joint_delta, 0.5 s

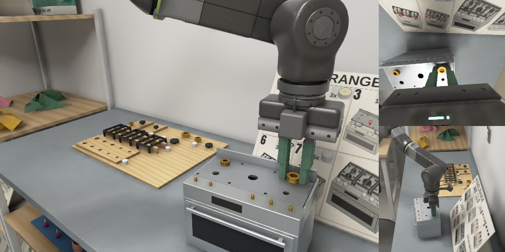R joints 51 61 44 0 74 -48, 444 -575 144, 0 0 -100, -5 -100 0, 21. Torso joints 482. Base. Camera 5 -650 393, 80 49 -36, 51 -86 -4

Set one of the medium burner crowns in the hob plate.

R500503500500496500515 B500500500
